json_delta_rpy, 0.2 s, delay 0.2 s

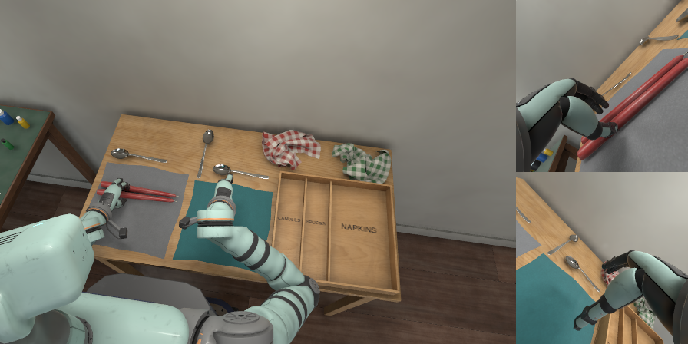R 399 -138 163, 18 0 -98, 98 0 18, 81, tips 13 -10 103, 18 89 104, 3 90 105. L 418 182 40, 42 1 -91, -91 -1 -42, 26, tips 13 -20 104, 18 -59 105, 3 -59 105. Base. Camera 56 -245 985, 47 3 -88, 13 -99 3

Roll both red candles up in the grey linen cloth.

{"left": {"position": {"x": -0.2, "y": 0.8, "z": 2.9}, "grip": 0.34}}
